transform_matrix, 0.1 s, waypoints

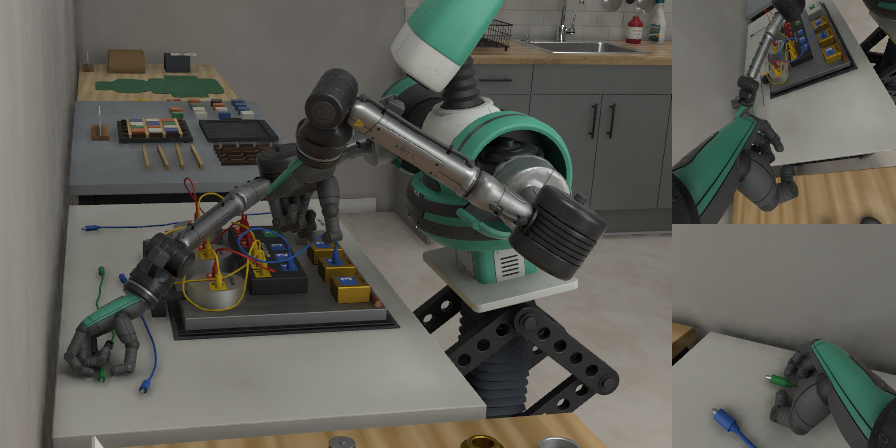R 683 173 -3, 4 53 -84, 100 -6 0, 11, tips 17 29 106, 18 66 108, 6 44 74, -10 40 66, -22 39 59. L 401 370 261, -14 17 -98, -32 93 20, 11, tips 17 -28 106, 17 -66 108, 6 -43 74, -10 -41 66, -21 -39 60. Base. Camera 708 1620 680, -24 -93 -29, -97 24 4
right matrix: 0.052 0.998 0.036 0.683 0.843 -0.063 0.534 0.173 0.535 0.003 -0.845 -0.003; gripper: 0.011; thumb: 0.017 0.029 0.106; index: 0.018 0.066 0.108; middle: 0.006 0.044 0.074; ring: -0.010 0.040 0.066; little: -0.022 0.039 0.059
left matrix: -0.939 -0.315 -0.139 0.401 -0.336 0.927 0.166 0.370 0.077 0.203 -0.976 0.261; gripper: 0.011; thumb: 0.017 -0.028 0.106; index: 0.017 -0.066 0.108; middle: 0.006 -0.043 0.074; ring: -0.010 -0.041 0.066; little: -0.021 -0.039 0.060
base: 0.000 0.000 0.000

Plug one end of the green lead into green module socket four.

right matrix: 0.042 0.998 0.038 0.683 0.843 -0.056 0.535 0.173 0.536 0.009 -0.844 -0.004; gripper: 0.005; thumb: 0.017 0.033 0.106; index: 0.018 0.061 0.108; little: -0.021 0.039 0.058
left matrix: -0.942 -0.308 -0.132 0.401 -0.327 0.930 0.170 0.370 0.071 0.203 -0.977 0.261; gripper: 0.012; middle: 0.006 -0.044 0.074
base: -0.001 0.000 0.000
